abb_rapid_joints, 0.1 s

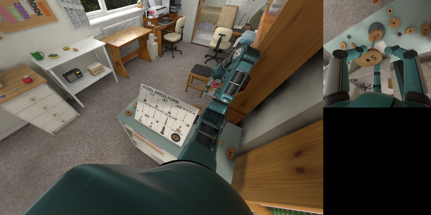R joints 2 62 81 26 -105 162, 644 40 1108, 1 7 -100, -84 -53 -5, 50, tips 0 -35 152, 25 15 151, -31 18 152. Torso joints 644. Base. Head 32 52. Camera 94 40 1532, 52 32 -79, 53 -85 0
MoveAbsJ [1.7,61.5,81.5,25.6,-105.2,162.5], vmax, fine, tool0;
g_MoveTo 50.3;
Set_thumb [0.0,-35.3,152.1];
Set_index [25.3,14.6,150.9];
Set_middle [-31.1,18.0,152.0];
Set_torso [644.1];
Set_base [0.0,0.0,0.0];
Set_head [32.0,52.1];

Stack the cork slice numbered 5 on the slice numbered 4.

MoveAbsJ [1.7,61.0,81.6,25.5,-104.8,162.2], vmax, fine, tool0;
g_MoveTo 35.4;
Set_thumb [0.0,-30.9,151.1];
Set_index [25.1,14.4,150.8];
Set_middle [-26.2,14.0,150.2];
Set_head [31.8,52.1];
